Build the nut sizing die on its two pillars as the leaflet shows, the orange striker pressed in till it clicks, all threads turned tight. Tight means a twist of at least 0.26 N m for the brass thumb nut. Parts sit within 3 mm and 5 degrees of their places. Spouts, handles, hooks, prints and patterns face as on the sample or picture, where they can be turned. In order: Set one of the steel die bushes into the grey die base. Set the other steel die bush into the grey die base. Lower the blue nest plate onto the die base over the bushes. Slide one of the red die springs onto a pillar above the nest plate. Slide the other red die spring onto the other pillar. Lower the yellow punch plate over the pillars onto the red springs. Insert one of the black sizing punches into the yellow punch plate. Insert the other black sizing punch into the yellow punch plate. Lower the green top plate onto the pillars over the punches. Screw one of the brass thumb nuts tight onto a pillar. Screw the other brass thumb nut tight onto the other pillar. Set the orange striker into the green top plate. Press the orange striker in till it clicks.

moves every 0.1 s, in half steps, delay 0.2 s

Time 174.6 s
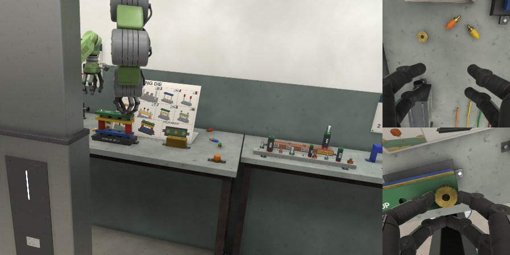C517 R435585573500600500586499449024t519480646i518520646m482506642r482494642e451540500 L380577632500600500477500403056t518536646i518464646m482464646r482535646e365539561

R491498513500618500500
R494498515500618500500e496506520
R499500515500620500500e497500519
R503500515500620500500e498500517
R507498513502620501500e499500515
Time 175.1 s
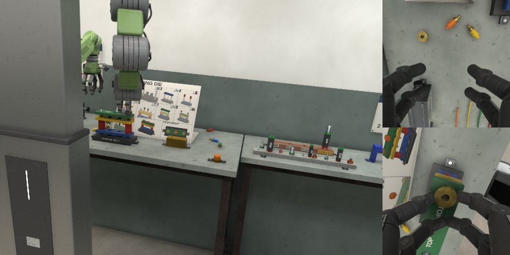C517 R432585577500600500498500400024t518479646i518520646m482506642r482494642e450545505 L380577632500600500477500403056t518536646i518464646m482464646r482535646e365539561

R510498512502618501500e499500511
R513500509500618500500e501502512
R517500507500620500500e500502509
R517498502500620500500e503500504
R519498499500618500500e503500499
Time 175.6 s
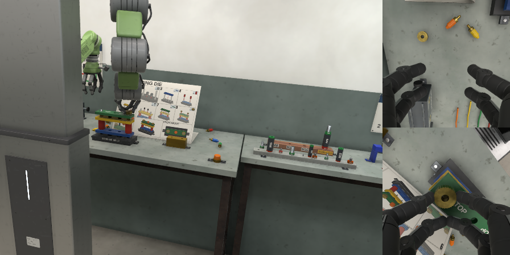C517 R435585581500600500412500453024t518479646i518519646m482506642r482494642e449545508 L380577632500600500477500403056t518536646i518464646m482464646r482535646e365539561

R519500494500620500500e504502497
R516500491502618501500e504502493
R516498486502618501500e504500488
R514498482500618500500e503500486
R510500481500620500500e503502486
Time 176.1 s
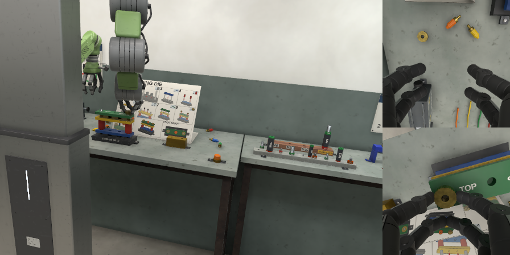C517 R439585581500600500416500555024t518479646i518519646m482506642r482494642e450545508 L380577632500600500477500403056t518536646i518464646m482464646r482535646e365539561

R507500479500620500500e504502484
R503500477500618500500e502500483
R499500477500618500500e501502485
R495500479500616500500
R492500480500606500500
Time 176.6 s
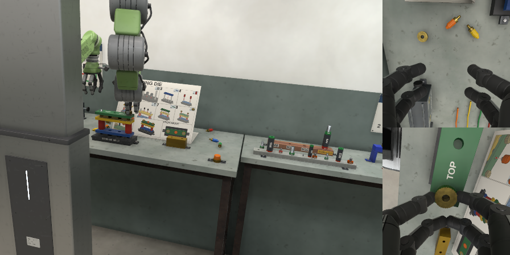C517 R441585577500600500507500600024t518480646i518520646m482506642r482494642e451546504 L380577632500600500477500403056t518536646i518464646m482464646r482535646e365539561

R491498484500588500500
R494500490500554500500
Ri499477491
hold
hold
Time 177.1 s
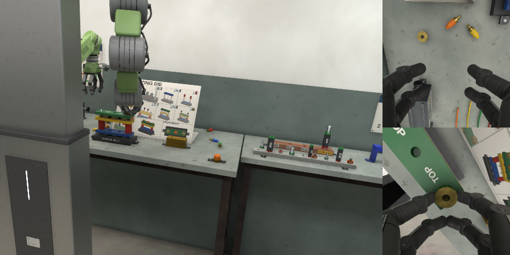C517 R440585574500600500573500569024t518480646i518520647m482506642r482494642e451549502 L380577632500600500477500403056t518536646i518464646m482464646r482535646e365539561

Rt500507498i500488497m500496499r500503499
R499498497500498500500t499500500i500499500m500499500r500501500
R499500497500492500500t500499500i500501500m500501500r500499500
R501500498500484500500t500498500i500501500m500502500r500498500
R504500502500464500500t500498500i500501500m500502500r500498500
R506500506500442500500t500497500i500502500m500503500r500497500
R505498512500414500500t500496500i500504499m500512502r500488502
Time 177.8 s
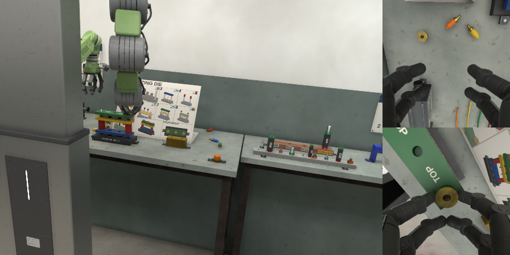C517 R440585574501600500569500573028t518479646i518523647m482507642r482493642e451549502 L380577632500600500477500403056t518536646i518464646m482464646r482535646e365539561

R503498515500394500500t500498500i500504499m500514503r500486503
R502498517500384500500t500499500i500502499m500513503r500487503e499474511 Le501502503
R501500516500382500500i500499500m500509502r500491502
R494498515500382500500t500499500i500499500
R491498513500382500500m500503501r500497501
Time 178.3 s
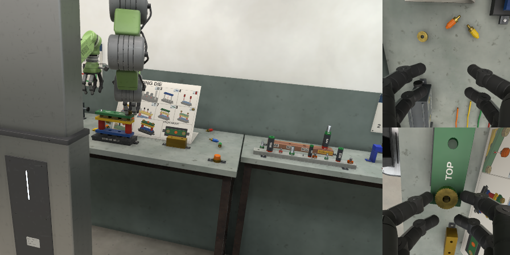C517 R441585577500600500498500600036t518475646i518527646m482520645r482480645e451545504 L380577632500600500477500403056t518536646i518464646m482464646r482535646e365539561

R489498512500382500500
R486500509500384500500
R484498505502384501500
R481498501502382501500
R483498498500382500500
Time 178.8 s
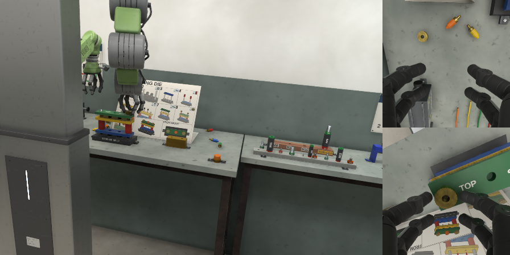C517 R439586581500600499412501547036t518474646i518526646m482526646r482474646e450540507 L380577632500600500477500403056t518536646i518464646m482464646r482535646e365540561

R483500493500382500500
R482500491500382500500
R484500487500382500500e499494493
R488498485500382500500e500500491
R491498482500382500500e502502488
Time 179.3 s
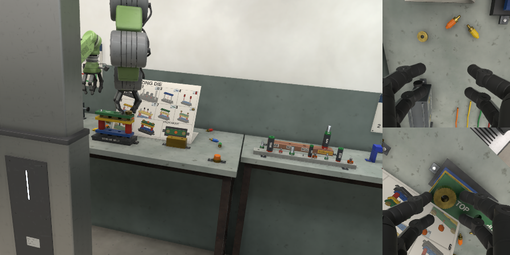C517 R434586581500600500416500446036t518474646i518526646m482526646r482474646e450535506 L380577632500600500477500403056t518536646i518464646m482464646r482535646e365540561

R494498481500382500500e503502486
R499498481500382500500e503500486
R501500480500382500500e504502484
R506498480500382500500e504504484
R509500482500382500500e504502484
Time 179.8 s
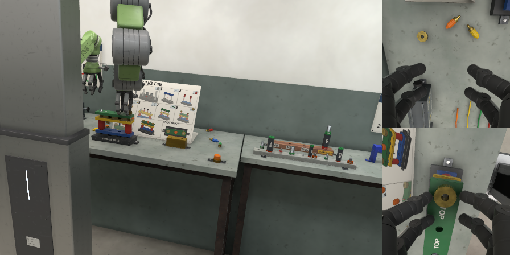C517 R432585577500600500506500400036t518474646i518526646m482526646r482474646e450535503 L380577632500600500477500403056t518536646i518464646m482464646r482535646e365540561

R513498484500382500500e503500486
R515500488500382500500e504500488
R518500491500384500500e502502492
R518500496500382500500e500500496
R517498498500382500500e501502498
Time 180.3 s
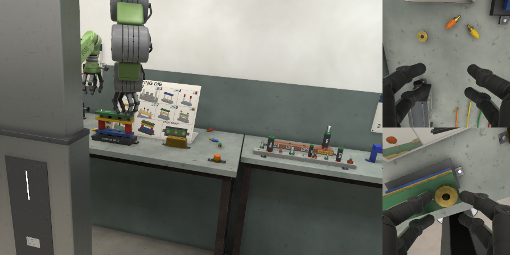C517 R435585573500600500590500456036t518474646i518526646m482526646r482474646e451536499 L380577632500600500477500403056t518536646i518464646m482464646r482535646e365540561

R515498501501394498500
R512500502501410498500
R508500502500446500500
hold
hold
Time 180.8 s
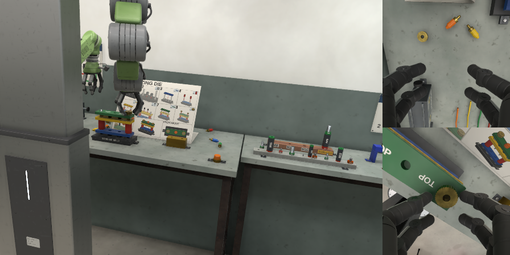C517 R439585573500600500587500549036t518474646i518526646m482526646r482474646e452535498 L380577632500600500477500403056t518536646i518464646m482464646r482535646e365540561

hold
Rt500505500i500495500m500495500r500505500
Rt500510500i500489500m500489500r500510500
Rt500503500i500494499m500494499r500505499
R499498497500502500500t500512496i500480493m500480493r500519493
R499498497500508500500t500524488i500464481m500468482r500533482
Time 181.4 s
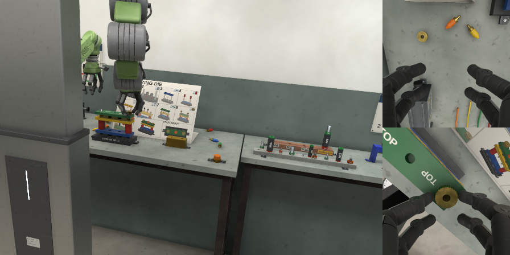C517 R439585573500600500582500557029t518478646i518523647m482522647r482478646e452534498 L380577632500600500477500403056t518536646i518464646m482464646r482535646e365540561

R497498496500516500500t500531483i500455472m500461474r500539475
R494498494500534500500m500473482r500527482
R490498493500558500500t500533482i500454471m500471481r500529481
R485498494500586500500m500472482r500528482 Le500492500
R482498495500608500500t501532483e498526508
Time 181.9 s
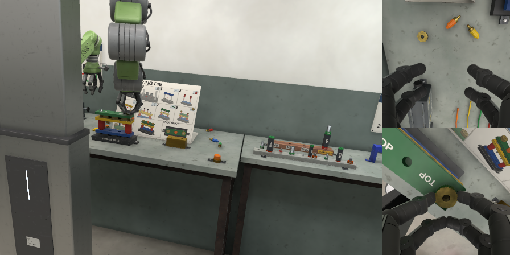C517 R439586573500600500589500545023t518481645i518520646m482505640r482495640e452535498 L380577632500600500477500403056t518536646i518464646m482464646r482535646e365540561

R482498500502618501500m500471481e498532512 Le501498503
R483498502502620501500
R485498508500620500500
R485498510500620500500
R489498512500620500500
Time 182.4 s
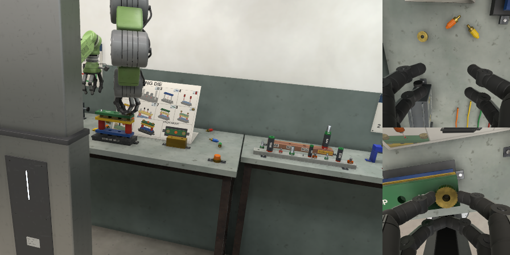C517 R435586573500600500590500456023t519481645i518520646m482504641r482495641e451541500 L380577632500600500477500403056t518536646i518464646m482464646r482535646e365539561

R493498514500620500500e495510522
R497498514502620501500e496502520 Le501498503
R501498514502620501500e497502519 Le501496503
R504498514500620500500e497500519
R509498514500622500500e498496517
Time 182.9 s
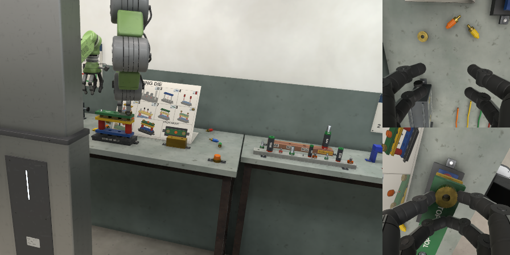C517 R432586577500600500504500400023t519481645i518520646m482504641r482495641e450545505 L380577633500600500477500403056t518536646i518464646m482464646r482535646e365539561

R512498511500622500500e500496513
R514498507500620500500e500502509 Le501498503
R516498504500620500500e501502507
R518498500500620500500e503498504
R518498496500620500500e503498499
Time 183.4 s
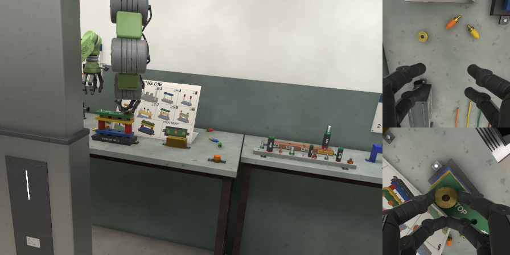C517 R435586581500600500414500449023t519481645i518520646m482504641r482495641e449545509 L380577632500600500477500403056t518536646i518464646m482464646r482535646e365538561

R517498493500620500500e502500496
R515498488500620500500e504500493
R515498485500620500500e503498490
R510498485500608500500e503498490
R506498485500590500500t499533483i501454472m500472480e503498490
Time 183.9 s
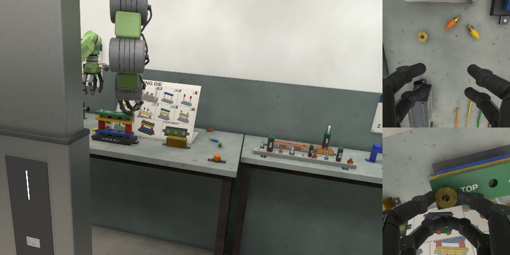C517 R439586581500600500414500552023t519481645i518520646m482504641r482495641e450545508 L380577632500600500477500403056t518536646i518464646m482464646r482535646e365538561

R503498490500554500500i501454472e500500496
R501498494500522500500i501454471r500529480
hold
hold
R498498495500512500500
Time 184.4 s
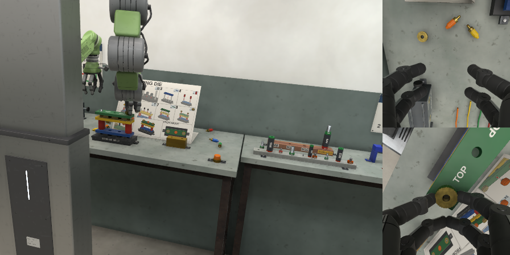C517 R441586579500600500462500592023t516481645i518520646m482504641r482495641e451545505 L380577632500600500477500403056t518536646i518464646m482464646r482535646e365538561

R499498493500524500500
R499498493500528500500
R499498493500530500500e501496498
R501498494500530500500
R501498494500528500500
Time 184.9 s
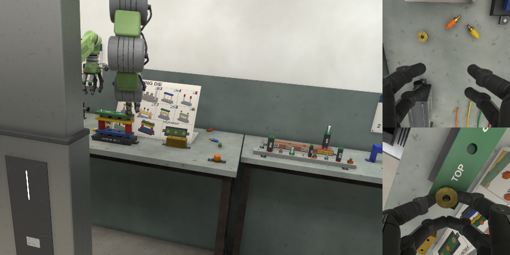C517 R441586578500600500474500597023t516481645i518520646m482504641r482495641e451546505 L380577632500600500477500403056t518536646i518464646m482464646r482535646e365538561

R500498496500518500500
Rt503531483r500528481
R501498498500504500500
Rt504531484i499455472m500473481r500528482
R499498497500506500500
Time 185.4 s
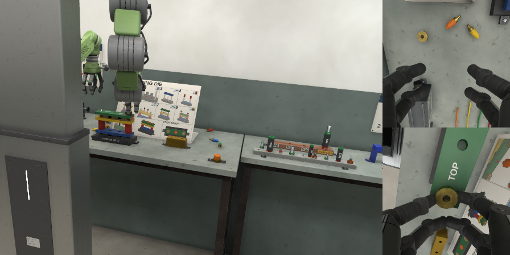C517 R441586577500600500491500600023t516481645i518520646m482504641r482495641e451546504 L380577632500600500477500403056t518536646i518464646m482464646r482535646e364538561

R500498496500514500500
R501498494500526500500e501500498
R499498493500532500500t502530484i499455473r500527482e500496496
R499498493500532500500i499455473m500473482
R499498493502532501500i499456473
R501498494502532501500i498455473
